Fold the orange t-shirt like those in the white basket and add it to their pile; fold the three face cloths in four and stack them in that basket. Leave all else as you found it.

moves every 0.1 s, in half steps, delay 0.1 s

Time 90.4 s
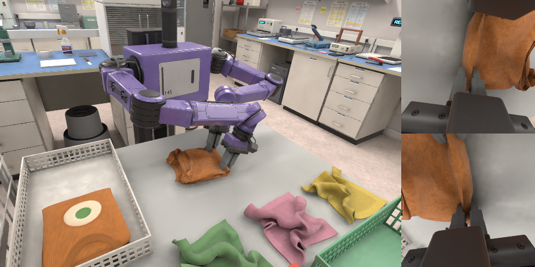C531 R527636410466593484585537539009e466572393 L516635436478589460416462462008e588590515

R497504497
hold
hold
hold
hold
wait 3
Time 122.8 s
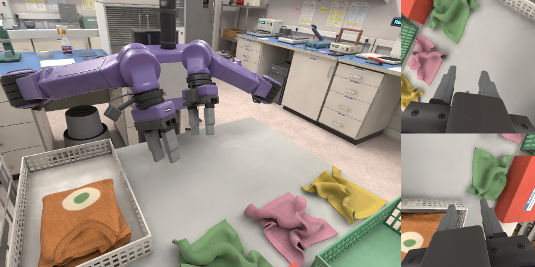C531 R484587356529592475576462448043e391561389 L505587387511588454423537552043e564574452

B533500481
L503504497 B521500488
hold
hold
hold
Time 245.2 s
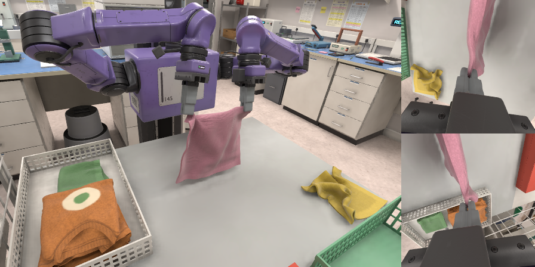C531 R494570384493595468549475416003e416528383 L538577409505597476451523584005e594553475

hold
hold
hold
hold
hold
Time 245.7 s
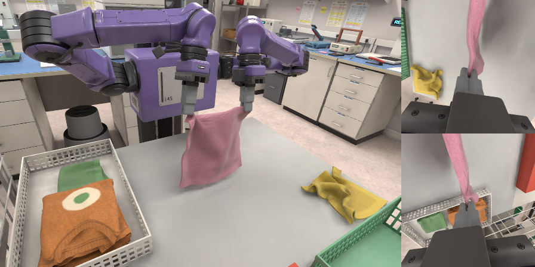C531 R494570384493595468549475416003e416528383 L538577409505597476451523584005e594553475

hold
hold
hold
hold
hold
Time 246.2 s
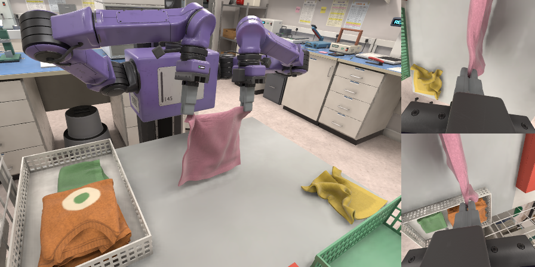C531 R494570384493595468549475416003e416528383 L538577409505597476451523584005e594553475

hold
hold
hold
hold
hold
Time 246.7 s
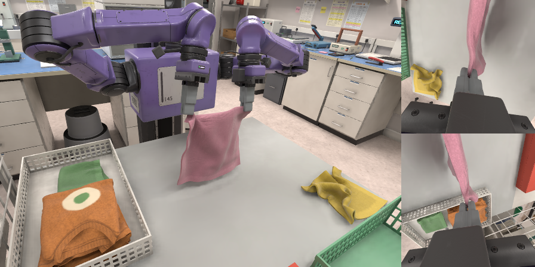C531 R494570384493595468549475416003e416528383 L538577409505597476451523584005e594553475

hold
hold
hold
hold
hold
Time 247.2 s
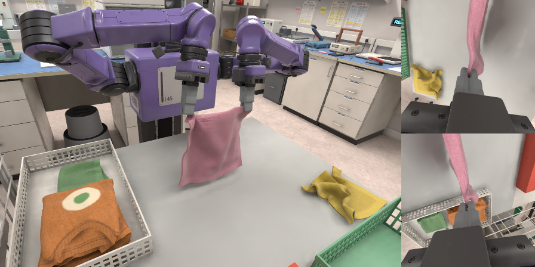C531 R494570384493595468549475416003e416528383 L538577409505597476451523584005e594553475

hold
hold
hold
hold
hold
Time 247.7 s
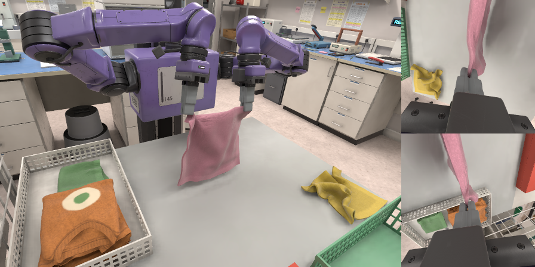C531 R494570384493595468549475416003e416528383 L538577409505597476451523584005e594553475

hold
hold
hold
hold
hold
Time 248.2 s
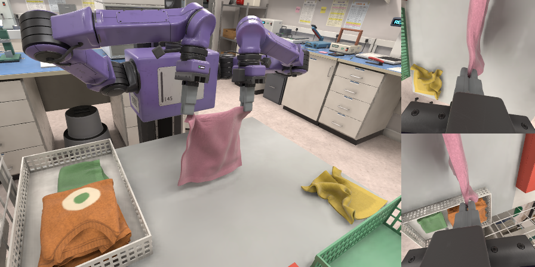C531 R494570384493595468549475416003e416528383 L538577409505597476451523584005e594553475

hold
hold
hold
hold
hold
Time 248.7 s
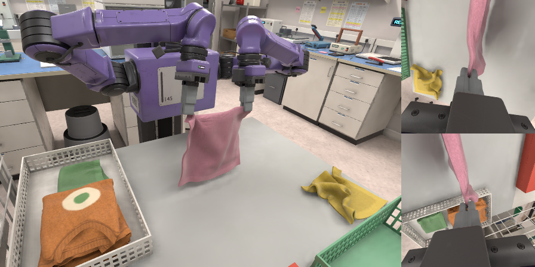C531 R494570384493595468549475416003e416528383 L538577409505597476451523584005e594553475

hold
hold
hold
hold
R493512502501500502500 L503508505
R488528505505500503500 L501516511502500500500
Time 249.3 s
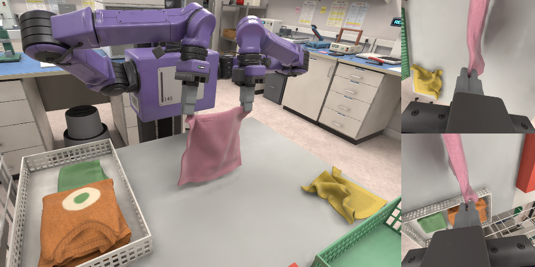C531 R494570384493595468549475416003e416528383 L538577409505597476451523584005e594553475

R485548511509500504500 L500534516506500501500
R484562514513500505500 L497548520511500505500
R480566520515500508500e496530483 L494556525513500505500e507530504
R478560528514502510500e498526485 L488556530515500506500e507530504
R472550544514502510500 L480548545517500506500e507522506
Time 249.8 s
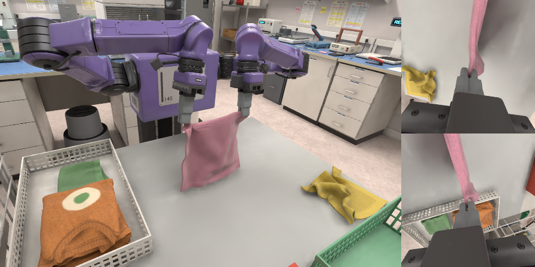C531 R492579386491596475550482415003e415531381 L537584413503598480451518585005e595556477

R464540559514502510500 L473540555516500508500e507512512
R458536566516500510500 L469536564516500508500e505510512
R458536566516500510500 L467538564518500509500
R461540562516500510500 L470540560518500509500
R464544559516502510500 L473544557518500509500
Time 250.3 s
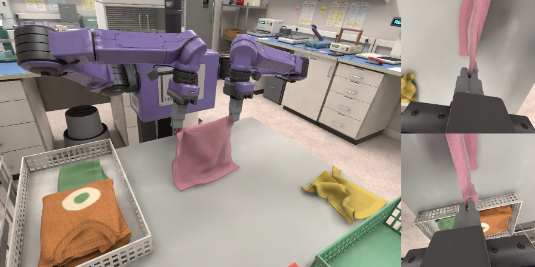C531 R485588397485598485550495414003e413534380 L531592423497599490450507586005e597560478

R465548555515500512500 L474548553518500509500
R466552553515500512500 L474552551518500509500e505528505
R469560550515500512500e508528484 L475558549518500509500e505540503
R472566546516502510500e509538480 L478566546518500509500
R475572541518502511500 L479572542518500509500
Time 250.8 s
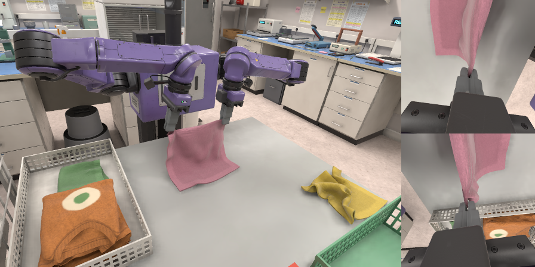C531 R478598409478597496550507414003e413537379 L525602434490600502450493586004e598564480

R477570533518500511500 L482570537518500509500
R484558521518500511500 L490558524518500509500
R495542503516500510500 L498542510516500508500
R513530474514500510500 L509526488516500508500
R525520453514500510500 L520516470516502508500e496522493
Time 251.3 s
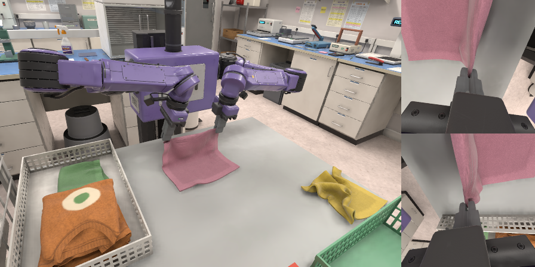C531 R475610415472596508549521415003e415544375 L521615440484598514451480585004e598573481

R529514443512500509500 L525510461515502508500e496512491
R526508447509500506500 L524506463511500507500e494510490
R517504465 L517504475
R507502481
hold
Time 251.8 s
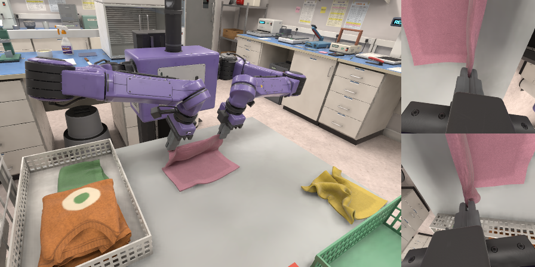C531 R480613405467593516547531418003e419548374 L525617434478595522452470583004e597575479

hold
R499502498500500502500
hold
hold
R504506491501498502500 L505506495504500501500
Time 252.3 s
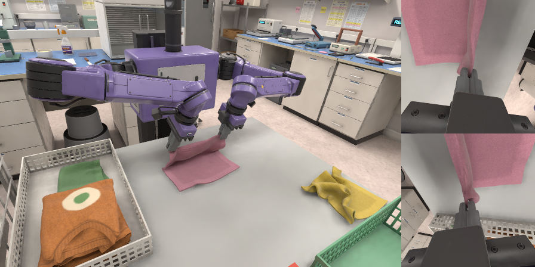C531 R480613405467593516548531418003e419548374 L525617434478595522452470583004e597575479

R509512482505496503500 L506514491508500502500
R516522469509496506500e521526491 L510522484511498505500
R520530462511494507500e527530490 L512528478515496506500
R524536456513494507500 L515532475516496508500
R524538456515492508500 L515534475516494508500
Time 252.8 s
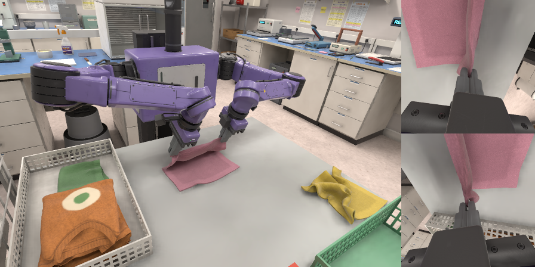C531 R483616401464591520549537421003e423552372 L527620431475593527452464580004e596577477

R523540458516492508500 L514536477516494508500
R522542462517492506500 L514538477518494509500
R520546464517494506500 L514538477518496511500e487526484
R519548466517494506500 L512540478518496511500e486530484
R517552467516494508500 L511540482518496509500
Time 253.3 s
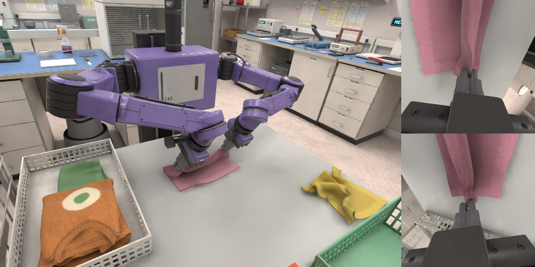C531 R488624393458586529550549429003e430559371 L529627426468587537452452573004e594582474

R516552471516494508500 L510540484517496506500
R510548478 L507536489513498505500
R506538485507496504500e516534500 L503528495
R501524494e508522500 L502518499
L502510500502500500500
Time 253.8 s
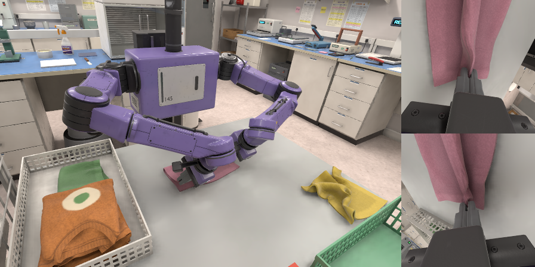C531 R491633388454581536550558435003e436565371 L530634423464582544453443568004e592585472

hold
hold
hold
R499504498498500500517 L501502502502500500516
hold
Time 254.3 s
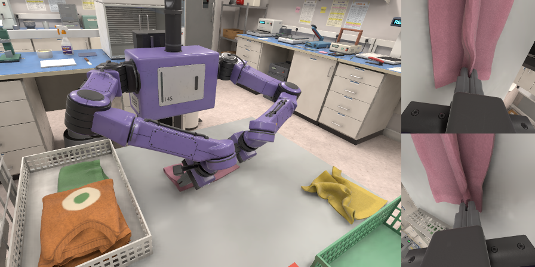C531 R491634388453581536551558436003e436566371 L530634423463582544453443567011e592585472

hold
L500502500
hold
hold
hold
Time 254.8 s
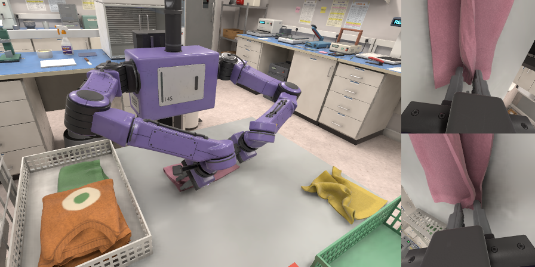C531 R491635388453581535551557436020e436566371 L531634424463582545453442567020e592585472

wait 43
R500498500500500500504 L500500500500500500504
hold
R507488487499506498500 L510488486498500500500
R521472468493512494500 L526472463495500497500
R532460457488522489503 L540458450489498493500e498472485
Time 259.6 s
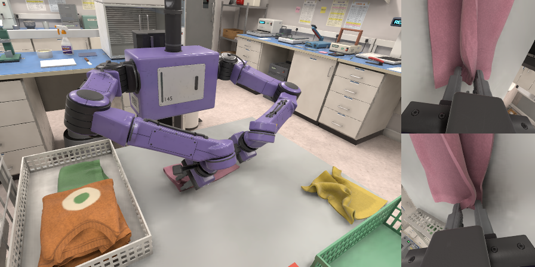C531 R491634387454581536550557435024e436565371 L531634423463582544453443567024e592584471

R534458457485528488500 L543456451486498490500
R531462467485534488500 L540460465484498490503
R527468476484536490500e482484499 L535466476486498490500
R525472484484538492505e482486499 L531470485486498490500
R524474488483540494500e477486500 L530474489488498491500
